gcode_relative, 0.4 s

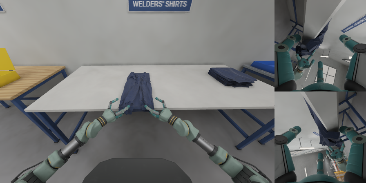R 581 -102 31, 73 68 0, -59 63 -50, 114, tips 0 -65 147, 56 33 147, -56 33 146. L 579 105 29, 76 -65 0, 57 66 50, 115, tips 0 65 146, 57 -32 147, -57 -33 146. Base. Head 0 36. Camera 113 0 497, 81 0 -59, 0 -100 0

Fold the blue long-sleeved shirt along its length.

T1 G91 G1 X-4.5 Y-0.2 Z4.0 A0.0 B0.0 C0.0 S114.4
T2 G91 G1 X-5.7 Y-0.5 Z3.7 A0.0 B0.0 C0.0 S114.9
